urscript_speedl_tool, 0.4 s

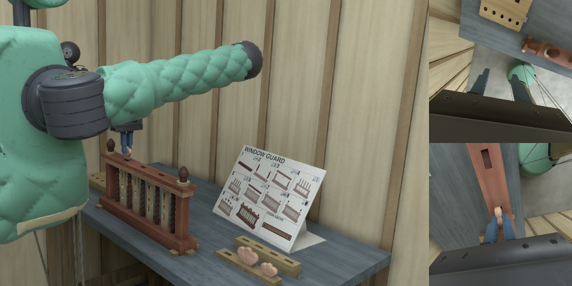R -307 401 1570, 0 100 0, -74 0 -67, 11. L -563 274 1727, 0 100 0, 76 0 -65, 47. Base. Camera 666, 1 22 97, 100 -5 0

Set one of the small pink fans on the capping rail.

speedl(in_tool([0.000, -0.001, 0.034, 0.00, 0.00, 0.02]), a=5) # right
rq_move(255) # right
speedl(in_tool([0.001, 0.001, 0.000, 0.00, 0.00, 0.00]), a=5) # left
rq_move(146) # left
set_base([0.000, 0.000, 0.000])
